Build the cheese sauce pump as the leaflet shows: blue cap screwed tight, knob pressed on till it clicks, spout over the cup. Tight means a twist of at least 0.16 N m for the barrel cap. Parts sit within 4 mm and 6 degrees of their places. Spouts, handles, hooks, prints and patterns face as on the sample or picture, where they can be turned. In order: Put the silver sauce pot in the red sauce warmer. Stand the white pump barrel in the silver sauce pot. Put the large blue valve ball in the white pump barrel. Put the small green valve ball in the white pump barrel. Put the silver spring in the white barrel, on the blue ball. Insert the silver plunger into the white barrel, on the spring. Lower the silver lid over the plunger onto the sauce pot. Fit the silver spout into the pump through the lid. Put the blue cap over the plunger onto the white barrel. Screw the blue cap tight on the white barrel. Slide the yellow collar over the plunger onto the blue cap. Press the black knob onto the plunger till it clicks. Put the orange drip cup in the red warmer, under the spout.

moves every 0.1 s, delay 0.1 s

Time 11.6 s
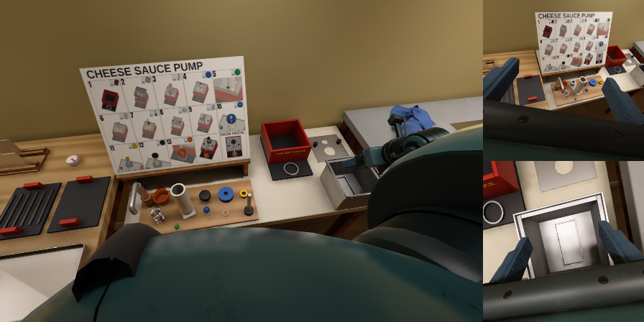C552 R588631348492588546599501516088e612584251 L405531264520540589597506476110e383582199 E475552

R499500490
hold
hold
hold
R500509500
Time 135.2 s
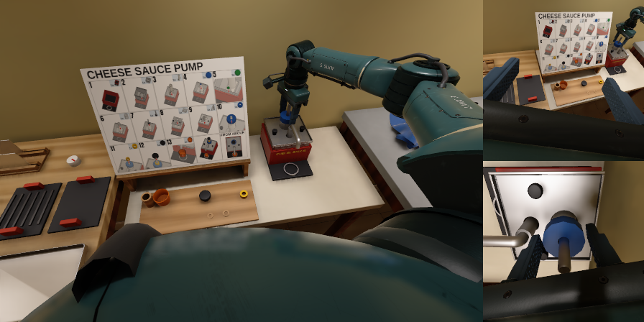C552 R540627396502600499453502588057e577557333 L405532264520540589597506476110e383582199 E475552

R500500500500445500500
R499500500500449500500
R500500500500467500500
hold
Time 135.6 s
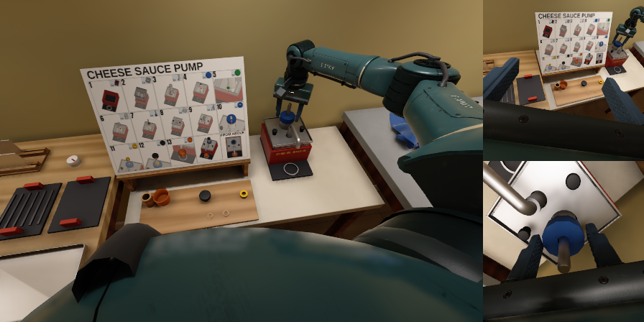C552 R540627396502600499405502531057e577556333 L405532264520540589597506476110e383582199 E475552

hold
hold
R500500500500522500488
R500500500500543500500
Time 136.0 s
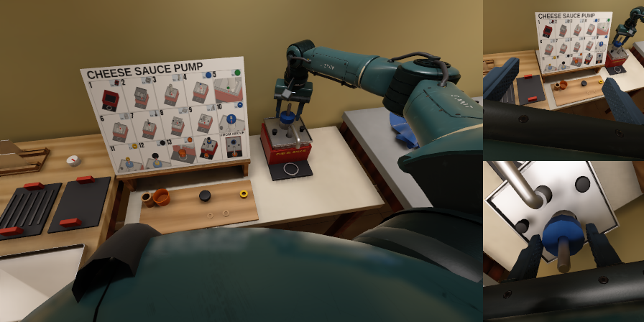C552 R540627396502600499402502520057e577556333 L405532264520540589597506476110e383582199 E475552

R500500500500554499500
R500500500500554499500
R500500500500555499500
R500500500500555500500
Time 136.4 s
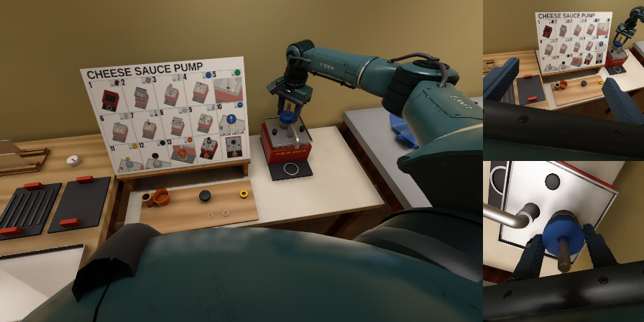C552 R540627396502600499437502577051e577557333 L405532264520540589597506476110e383582199 E475552

R500500500500554500490
R500500500500551499500
R500500500500533499500
hold
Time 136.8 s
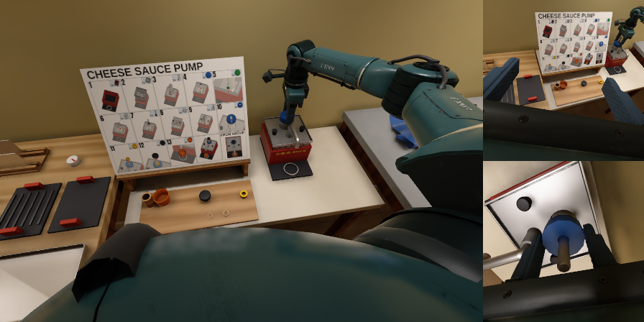C552 R540627396501600499507501600051e577558333 L405532264520540589597506476110e383582199 E475552

R501500500500502500500
hold
hold
R500500500
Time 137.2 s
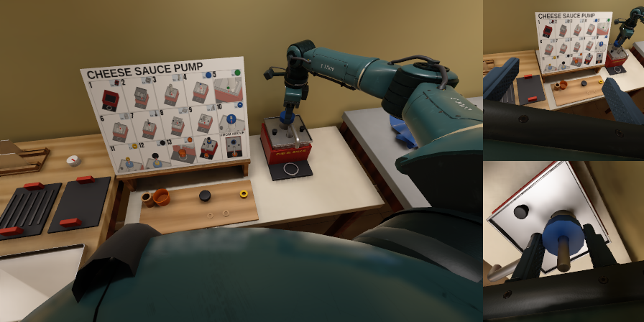C552 R540627396501600499519501598051e577558333 L405532264520540589597506476110e383582199 E475552

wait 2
R500500500499479500510
R500500500499457500506
R499500500500446500500
R500500499500445501500
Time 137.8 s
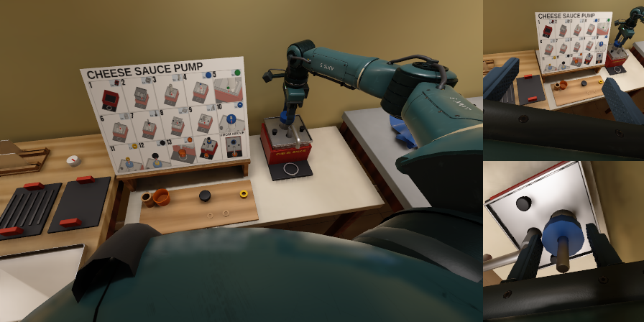C552 R540627396502600498490502599057e576558333 L405532264520540589597506476110e383582199 E475552

R500500500500445501500
R500500500500446500500
R500500500500446500500
R500499500500449500500
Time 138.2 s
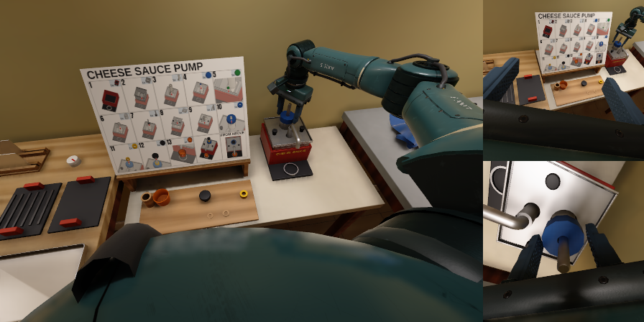C552 R540627396501600499429502570057e577557333 L405532264520540589597506476110e383582199 E475552

R500499500500467501500
R500500500500487500500
hold
hold
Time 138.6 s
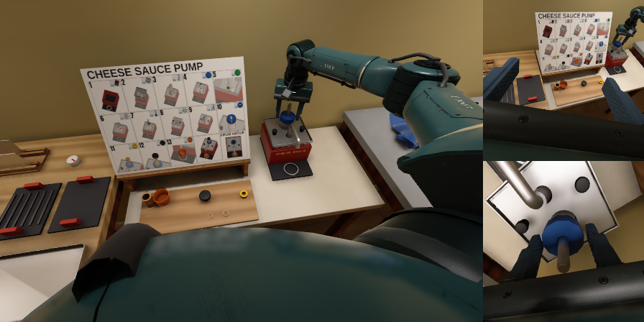C552 R540627396501600499402502520057e577557333 L405532264520540589597506476110e383582199 E475552

R500500500500522500488
R500500500500544500500
R500500500500554500500
R500500500500555499500
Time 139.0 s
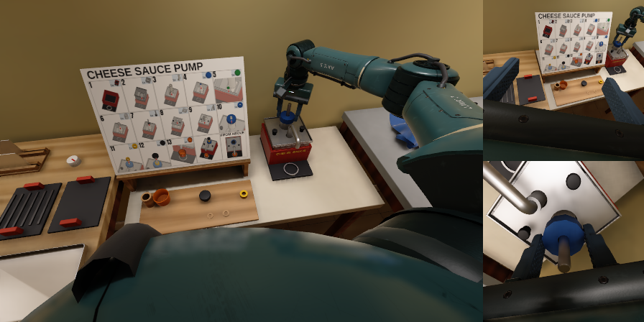C552 R540627396502600499412502547051e577557333 L405532264520540589597506476110e383582199 E475552

R500500500500555499500
R500500500500555499491
R501501500500555499500
R501501500500552499500e499498501
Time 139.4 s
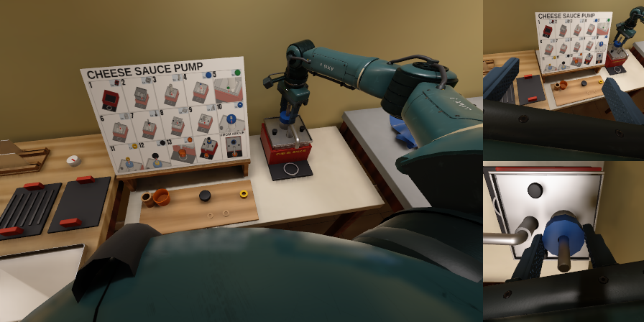C552 R540627396502600499470502596050e577558333 L405532264520540589597506476110e383582199 E475552

R501501500500533499500
hold
hold
hold
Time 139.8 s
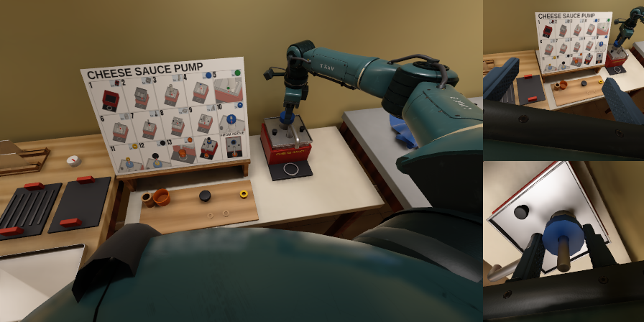C552 R540628396501600499519501598050e577557333 L405532264520540589597506476110e383582199 E475552

R500500500499479500510
R500500500499457500507
R500500499500446500500
R500500500500445500500
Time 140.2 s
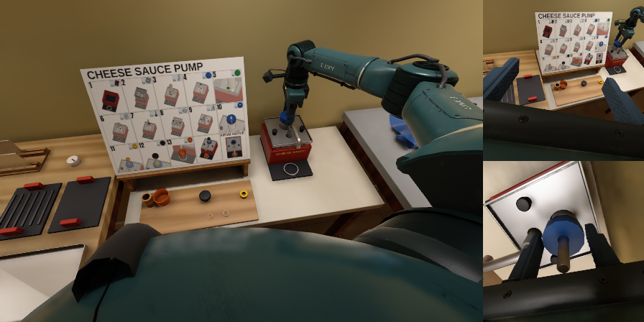C552 R540628396501600498490502599057e576557333 L405532264520540589597506476110e383582199 E475552

R500499500500446500500
R499499500500446501500
R500499500500445501500
R500500500500448500500
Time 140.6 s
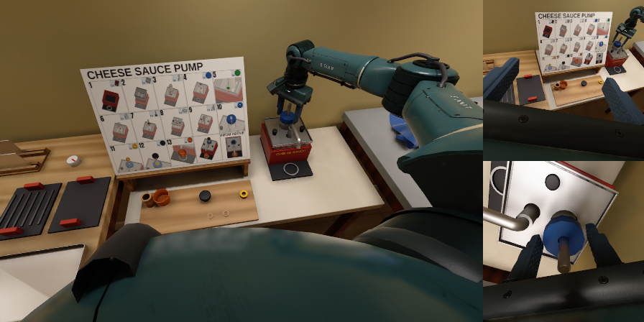C552 R540627396502600499423502564057e577557333 L405532264520540589597506476110e383582199 E475552

R500500500500467500500
R499500500500487500500
hold
hold
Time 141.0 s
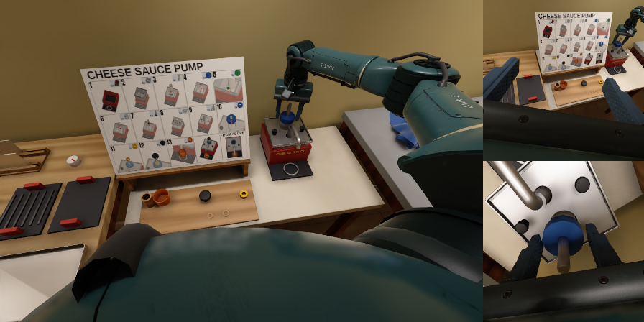C552 R540627396502600499402502520057e577557333 L405532264520540589597506476110e383582199 E475552

R500500500500522500488
R500500500500543500500
R500501500500553500500
R501501500500554499500
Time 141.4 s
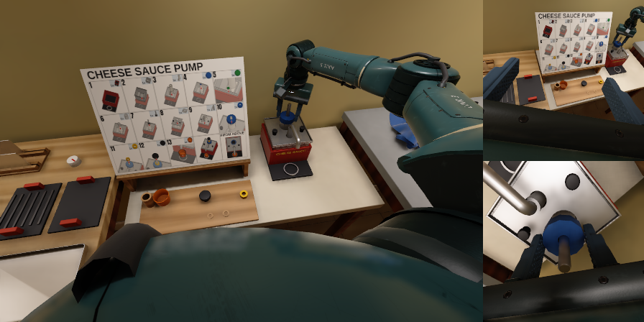C552 R540627396501600499412502547051e577557333 L405532264520540589597506476110e383582199 E475552

R501501500500555499500
R501501500500555499500
R501501500500555499490
R500501500499551499500
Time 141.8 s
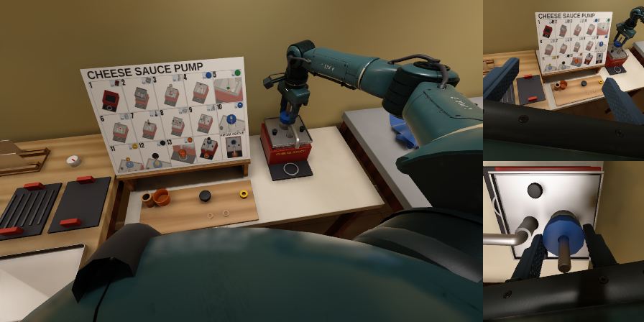C552 R540627396501600499462501592051e577557333 L405532264520540589597506476110e383582199 E475552

R500500500499533500500
hold
hold
hold
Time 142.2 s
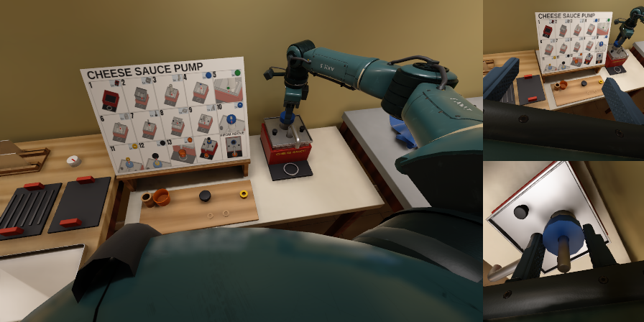C552 R540627396501600499519501598050e577558333 L405532264520540589597506476110e383582199 E475552

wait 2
R500500499499479500510
R500500499499457500506
R499500500500446501500
R500500500500446501500
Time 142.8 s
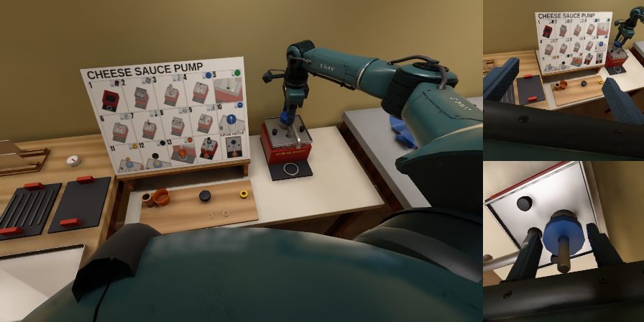C552 R540628396502600499489502599059e577558333 L405532264520540589597506476110e383582199 E475552

R500500500500446500500
R500499500500446500500
R499500500500445501500
R500500500499449501500
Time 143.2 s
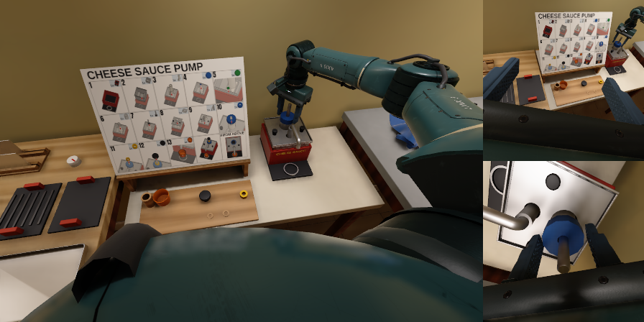C552 R540627396502600499422502563056e577557333 L405532264520540589597506476110e383582199 E475552

R501500500500467500500
R500500501500487500500
hold
hold
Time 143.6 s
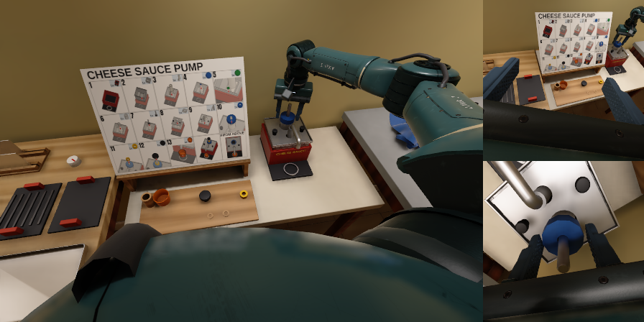C552 R540627396502600499402502519056e577557333 L405532264520540589597506476110e383582199 E475552

R500500500500519500489
R500500500500538499500
R500500499500547499500
R501500499500548499500
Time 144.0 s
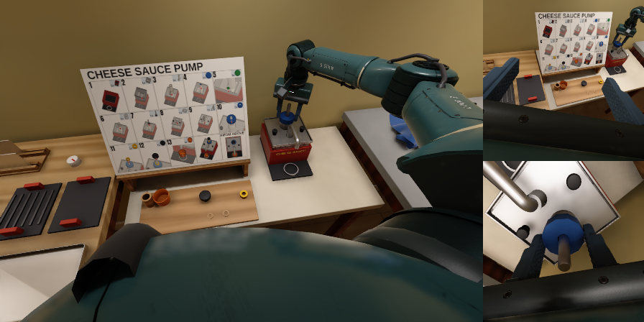C552 R540627396501600499410502543051e576557333 L405532264520540589597506476110e383582199 E475552

R501500499500547499500
R501500500499548499490
R500500500499547499500
R500501499499544499500
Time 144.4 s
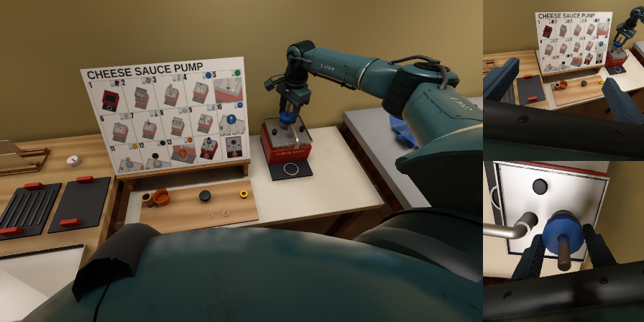C552 R540627396501600499458501591050e577558333 L405532264520540589597506476110e383582199 E475552

R500501499500529499500
hold
hold
hold
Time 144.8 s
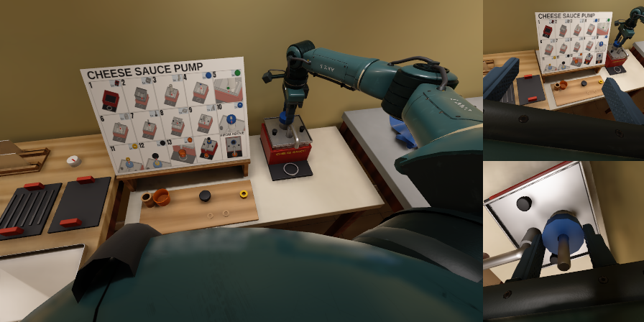C552 R540627396501600500498500600050e577558333 L405532264520540589597506476110e383582199 E475552

R500500500499478500510
R500500500499456500507
R500500499499446500500
R500499500499445500500
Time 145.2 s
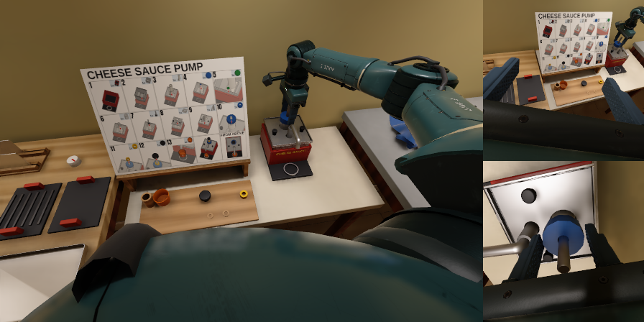C552 R540628396501600499469501595057e577558333 L405532264520540589597506476110e383582199 E475552

R500499500500446500500
R500500500500446501500
R500500500500445501500
R500500500499449500500e498495502
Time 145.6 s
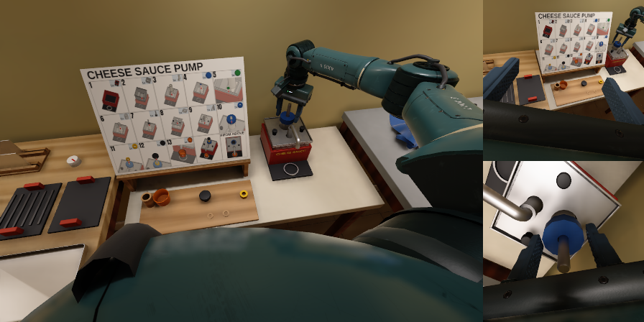C552 R540627396502600499411502546057e577557333 L405532264520540589597506476110e383582199 E475552

R500500500500467500500
R500500500500487500500
R500500500
hold
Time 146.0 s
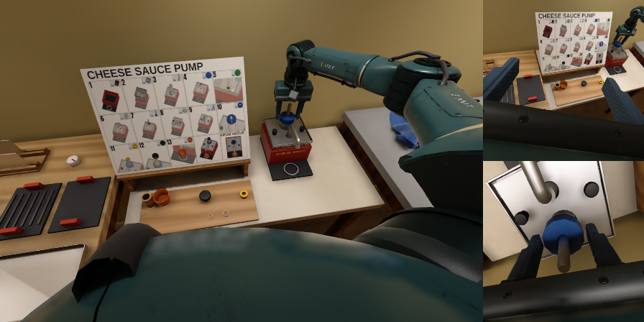C552 R540627396502600499400502498057e577556333 L405532264520540589597506476110e383582199 E475552

R500500500500504500488
R500500500500522500500
R500500500500542500500
R500500500500553499500
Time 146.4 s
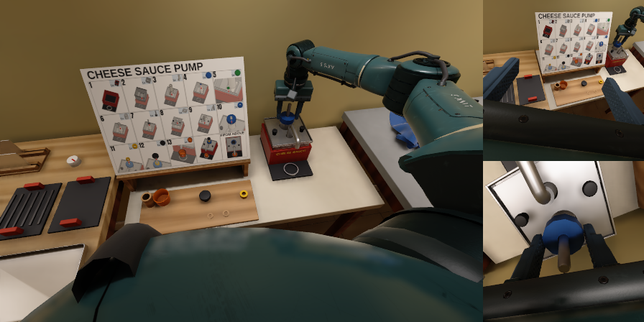C552 R540627396502600499400502503052e577556333 L405532264520540589597506476110e383582199 E475552

R500500500500554499500
R500500500500555499500
R501500500500555499490
R501500500500555499500
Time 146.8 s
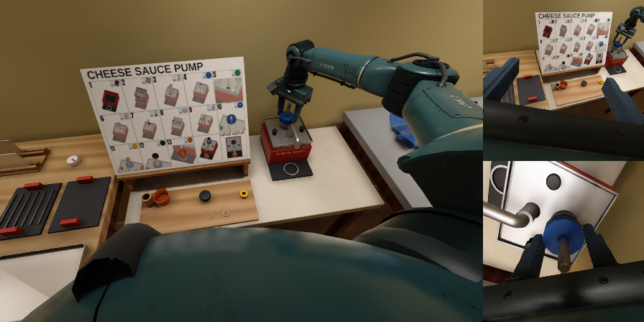C552 R540627396502600499435502576051e577557333 L405532264520540589597506476110e383582199 E475552

R501500500500551499500
R500500500500533499500
R500500500500513499500
hold
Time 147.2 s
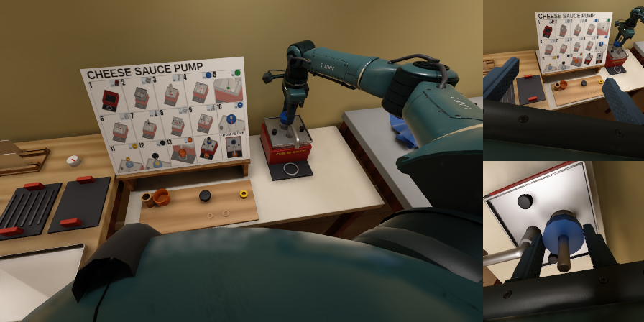C552 R540627396501600499496501600051e577557333 L405532264520540589597506476110e383582199 E475552

hold
R500500500500479500510
R500500500500457501506
R500500499499446501500
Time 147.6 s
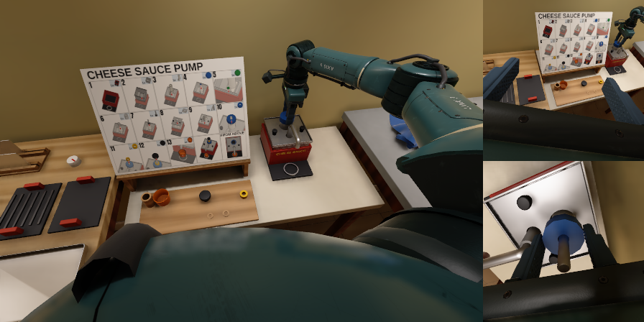C552 R540627396502600499496501600051e577557333 L405532264520540589597506476110e383582199 E475552

R500500500499446500500
R500500500500445500500
R500500500500445501500
R500499500500445501500
